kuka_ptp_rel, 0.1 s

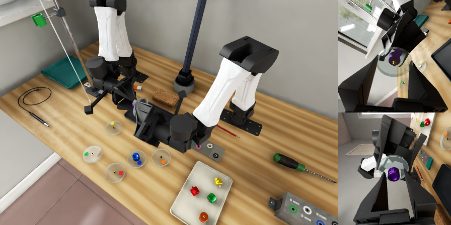R joints 25 3 148 -56 20 -105, 344 -9 184, -8 100 -2, 19 -1 -98, 40. L joints 19 15 137 -59 22 111, 337 18 186, 4 -100 -1, -39 0 -92, 69. Camera 618 312 634, -53 -35 -77, -54 84 -1

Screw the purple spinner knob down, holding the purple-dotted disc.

R: PTP_REL {A1 0.53, A2 0.00, A3 0.96, A4 -2.40, A5 1.79, A6 1.40}
L: GRIP(58.8)
